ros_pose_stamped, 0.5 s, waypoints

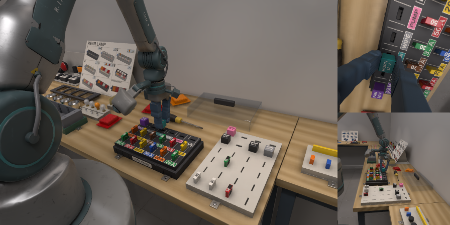R 501 -80 55, -5 2 -100, -93 38 5, 25. Base. Camera -175 -318 504, 84 24 -49, 23 -97 -9
pose: {position: {x: 0.5008, y: -0.0801, z: 0.0550}, orientation: {x: 0.559, y: -0.829, z: -0.020, w: 0.014}}
gripper: {position: 0.0249}
base: {forward: 0.0000, left: 0.0000, turn_left: 0.000}

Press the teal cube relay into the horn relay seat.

pose: {position: {x: 0.5005, y: -0.0795, z: 0.0440}, orientation: {x: 0.559, y: -0.829, z: -0.020, w: 0.014}}
gripper: {position: 0.0000}
